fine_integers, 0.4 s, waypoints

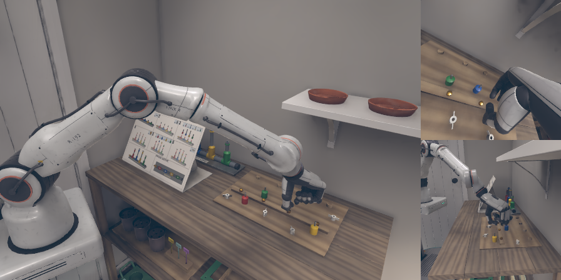R 777 -291 54, 0 0 -100, 100 4 0, 4, tips 25 48 155, 25 85 157, 9 62 105, -14 57 94, -30 55 84. Base. Camera 110 -727 639, 52 74 -41, 82 -57 2
77709,-29135,5367,21761,22624,28,385,2467,4817,15451,2534,8482,15665,878,6182,10546,-1394,5706,9406,-3040,5541,8442,0,0,0

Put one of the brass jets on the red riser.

77619,-27860,1933,21764,22626,27,409,2451,4844,15407,2516,8458,15661,866,6189,10589,-1339,5726,9374,-3014,5540,8420,-7,-9,0
